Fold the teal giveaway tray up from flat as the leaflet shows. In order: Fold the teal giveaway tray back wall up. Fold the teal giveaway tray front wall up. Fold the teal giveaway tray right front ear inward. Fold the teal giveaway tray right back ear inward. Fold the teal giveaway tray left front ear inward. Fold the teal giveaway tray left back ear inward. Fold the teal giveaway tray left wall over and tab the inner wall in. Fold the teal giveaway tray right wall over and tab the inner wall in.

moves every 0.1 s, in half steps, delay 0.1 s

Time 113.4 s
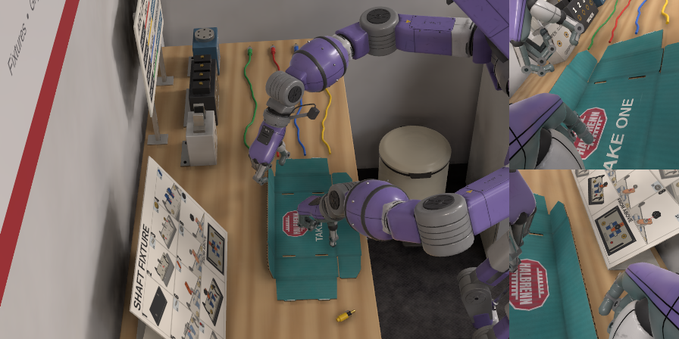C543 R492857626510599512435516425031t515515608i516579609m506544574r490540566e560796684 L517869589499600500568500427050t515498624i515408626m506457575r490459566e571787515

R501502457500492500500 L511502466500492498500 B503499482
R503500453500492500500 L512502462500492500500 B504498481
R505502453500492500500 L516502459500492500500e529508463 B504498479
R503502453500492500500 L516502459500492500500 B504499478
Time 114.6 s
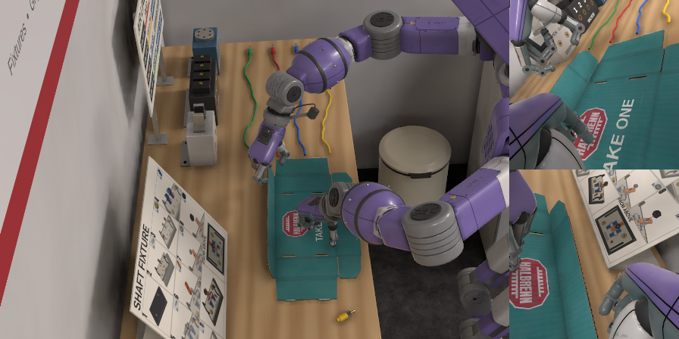C543 R492857627510599512435516425031t515515608i516579609m506544574r490540566e562797681 L517869589499600500568500427050t515498624i515408626m506457575r490459566e565788511

R502500489500498500500 L505500491500498498500 B501500495
L501500496
L500500498500500500500
hold
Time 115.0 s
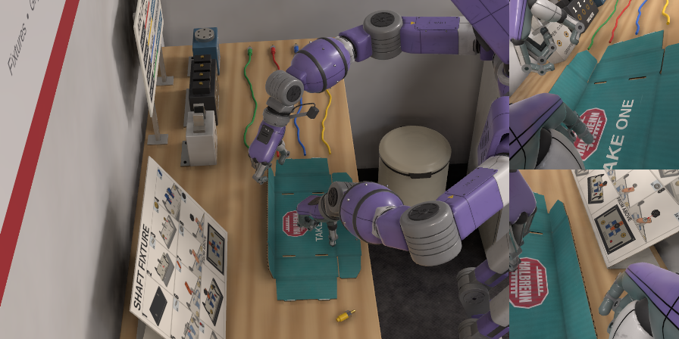C543 R492857627510599512435516426031t515515608i516579609m506544574r490540566e562797681 L517869589500600500568500426050t515498624i515408626m506457575r490459566e564788511

hold
hold
hold
R526496498498514502500 L476502502500508500500e481476523
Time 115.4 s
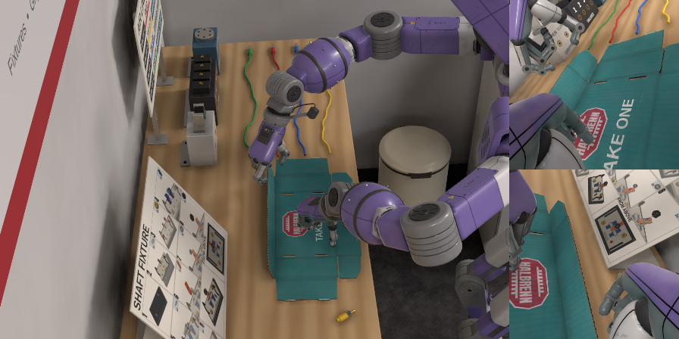C543 R492857627510599512435516425031t515515608i516579609m506544574r490540566e562797681 L517869589500600500568500426050t515498624i515408626m506457575r490459566e565788511

R552492496497530507500 L450502504500518498500e463450548
R562492496493536507500 L436500506500520500500e460454557
R564494494493534507500 L438502504500516502500
R563492488493534507500 L462512500500510502500
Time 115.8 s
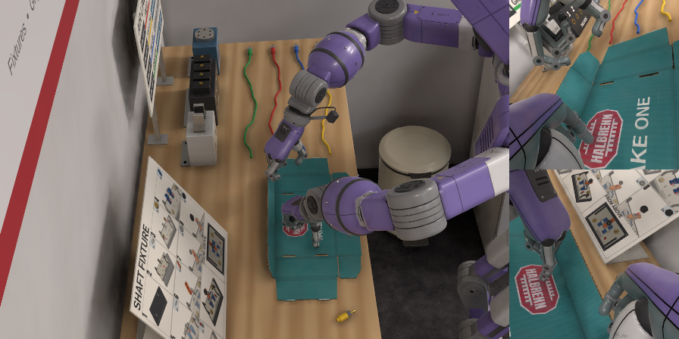C543 R503855626508599507420510440031t515515608i516579609m506544574r490540566e566794692 L506869590500600500558500419050t515498624i515408626m506457575r490459566e558781519

R562498484495534507500 L489526498
R561502478495534509500 L500530500
R560504470494534511500 L504536499i500499499
R556510459494534511500 L503538495
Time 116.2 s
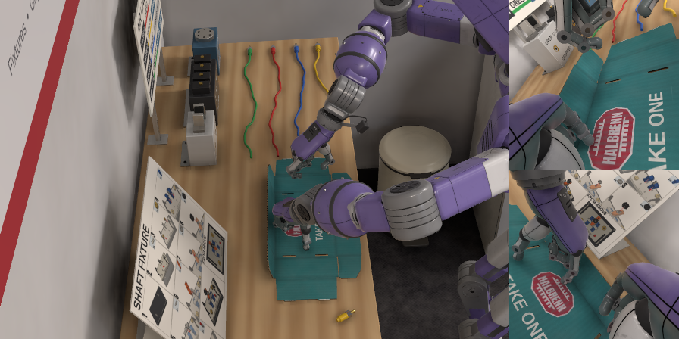C543 R517854622501600502408502462031t515515608i516579609m506544574r490540566e569792698 L503871590498600501556502417051t515500624i515411626m506457575r490459566e556784522

R556516447494532513500e482524462 Li500496499
R552522435496524511500 Lt501495501i500495500
R551528425497516507500 Lt500494501
R548534419500508502500 Li500494500
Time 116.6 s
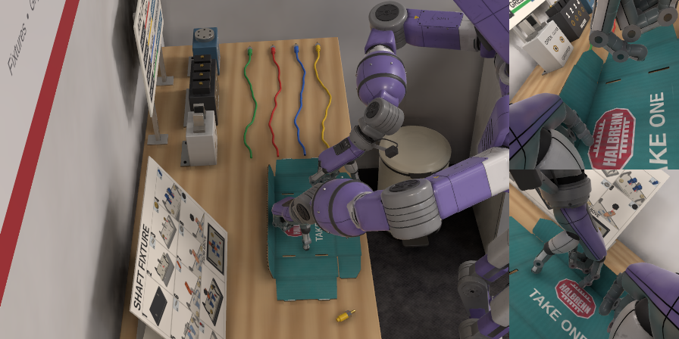C543 R528857611493600498402493481031t515515608i516579609m506544574r490540566e566798691 L503871591499600501556501417052t515501624i515412625m506457575r490459566e556784522

R537532427e480528424 Lt500493501i500493500
R521522454
R503508483 Lt500492501
L505538495i499493500
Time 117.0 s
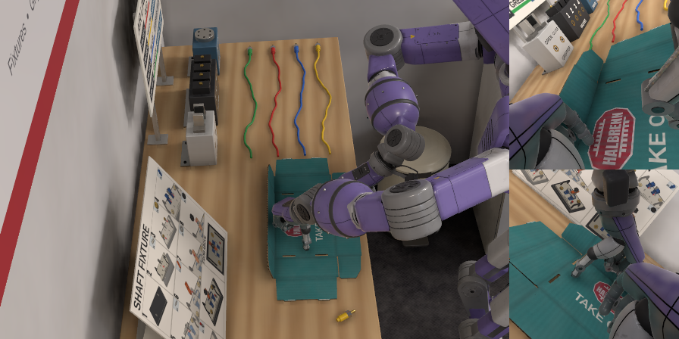C543 R537864597491600499402491484031t515515608i516579609m506544574r490540566e562805677 L503871590499600501556501417051t515500624i515411625m506457575r490459566e556784522

Lt500492501i499492500
Li500492499
Lt501491501i500491499
Li501500500m500500499
Lt501484500i501510500m500500497r500500497
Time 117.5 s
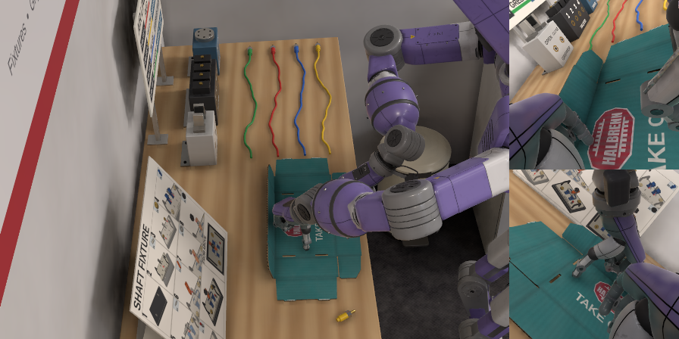C543 R537864597492600499402491484031t515515608i516579609m506544574r490540566e562805676 L503871590499600501556501417051t514499624i515410626m506457575r490459566e556784522

R494498501 Lt501479500i501516500
Lt501479500i501515500m500500497r500500497
R496500501 Lt501483501i501511500m500500497r500500497
Lt501487501i501507500m500500497
Lt501490501i501504500m500500497r500500497
